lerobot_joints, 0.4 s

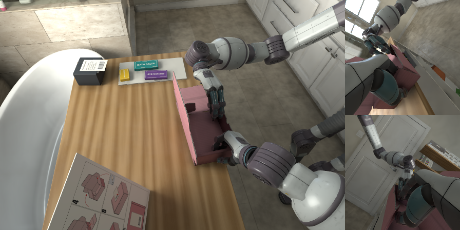R joints 49 23 -17 87 102 -82 -70, 679 -64 69, -2 62 -78, -4 78 62, 45, tips 21 25 153, 30 90 155, 6 90 155. L joints 66 46 -54 104 79 -56 -59, 701 107 33, 37 -6 -93, 6 100 -4, 3, tips 23 -49 151, 30 -73 153, 7 -71 153. Torso joints 494. Base. Camera 897 404 723, -7 -59 -81, -99 14 -2
{"right_j1.pos": 48.9, "right_j2.pos": 23.3, "right_j3.pos": -17.5, "right_j4.pos": 87.5, "right_j5.pos": 102.0, "right_j6.pos": -82.1, "right_j7.pos": -69.6, "right_grip.pos": 37, "right_thumb_x.pos": 20.8, "right_thumb_y.pos": 25.2, "right_thumb_z.pos": 152.7, "right_index_x.pos": 30.2, "right_index_y.pos": 90.2, "right_index_z.pos": 154.7, "right_middle_x.pos": 5.6, "right_middle_y.pos": 90.2, "right_middle_z.pos": 154.7, "left_j1.pos": 66.0, "left_j2.pos": 45.5, "left_j3.pos": -54.1, "left_j4.pos": 103.7, "left_j5.pos": 78.9, "left_j6.pos": -56.3, "left_j7.pos": -58.7, "left_grip.pos": 2, "left_thumb_x.pos": 22.8, "left_thumb_y.pos": -48.5, "left_thumb_z.pos": 150.8, "left_index_x.pos": 29.7, "left_index_y.pos": -72.8, "left_index_z.pos": 153.1, "left_middle_x.pos": 6.6, "left_middle_y.pos": -70.8, "left_middle_z.pos": 153.3, "t1.pos": 494.3, "forward.pos": 0.0, "left.pos": 0.0, "turn_left.pos": 0.0}

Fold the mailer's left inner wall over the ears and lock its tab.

{"right_j1.pos": 45.1, "right_j2.pos": 24.1, "right_j3.pos": -16.4, "right_j4.pos": 93.1, "right_j5.pos": 99.7, "right_j6.pos": -77.7, "right_j7.pos": -66.2, "right_grip.pos": 37, "right_thumb_x.pos": 21.7, "right_thumb_y.pos": 26.3, "right_thumb_z.pos": 153.7, "right_index_x.pos": 30.2, "right_index_y.pos": 90.3, "right_index_z.pos": 154.7, "right_middle_x.pos": 5.7, "right_middle_y.pos": 89.9, "right_middle_z.pos": 155.1, "left_j1.pos": 65.8, "left_j2.pos": 45.3, "left_j3.pos": -54.3, "left_j4.pos": 103.1, "left_j5.pos": 78.9, "left_j6.pos": -56.2, "left_j7.pos": -59.1, "left_grip.pos": 0, "left_thumb_x.pos": 24.1, "left_thumb_y.pos": -70.5, "left_thumb_z.pos": 141.8, "left_index_x.pos": 29.3, "left_index_y.pos": -59.8, "left_index_z.pos": 148.2, "left_middle_x.pos": 6.8, "left_middle_y.pos": -63.3, "left_middle_z.pos": 150.0, "t1.pos": 493.8, "forward.pos": -0.1, "left.pos": 0.0, "turn_left.pos": 0.0}
